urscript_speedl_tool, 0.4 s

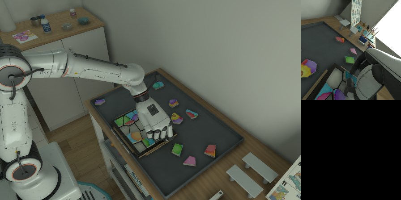R 18 774 608, 2 100 1, 61 0 -79, 5, tips 25 48 154, 26 85 156, 9 64 89, -14 61 80, -31 59 72. Base. Camera 807, -2 68 74, 100 3 0

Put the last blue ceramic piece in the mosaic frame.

speedl(in_tool([-0.002, 0.000, 0.022, -0.01, -0.04, 0.00]), a=5)
rq_move(255)
set_thumb([0.000, 0.000, 0.000])
set_index([0.000, 0.000, 0.000])
set_middle([0.000, 0.000, 0.000])
set_ring([0.000, 0.000, 0.000])
set_little([0.000, 0.000, 0.000])
set_base([0.000, 0.000, 0.000])
